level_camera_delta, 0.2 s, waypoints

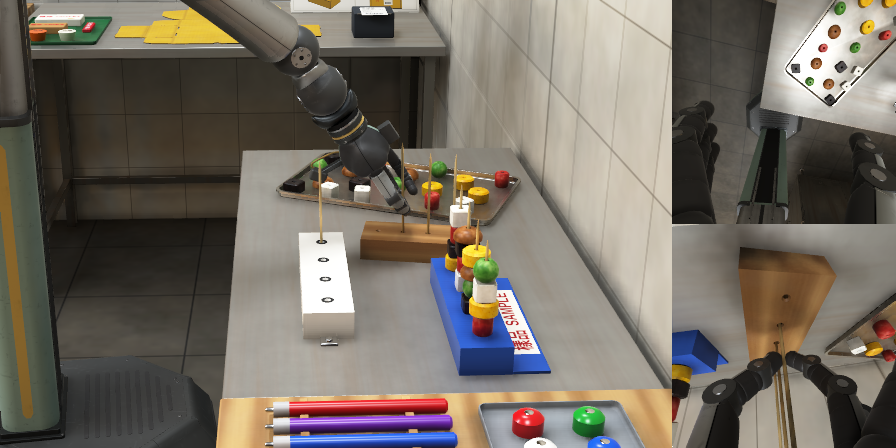R 107 630 1674, 54 83 13, -9 -10 99, 1, tips 0 -10 145, 23 107 125, 0 8 147, -23 33 146. L -41 313 2143, 0 100 0, 19 0 -98, 126, tips 0 76 145, 23 -74 147, 0 -74 147, -23 -74 147. Base. Camera 717, 0 37 93, 100 0 0

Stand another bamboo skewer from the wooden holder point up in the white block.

R500483500500500500499t500501499i500499501m500497499r500501501 L500500499500500500500 B500499500
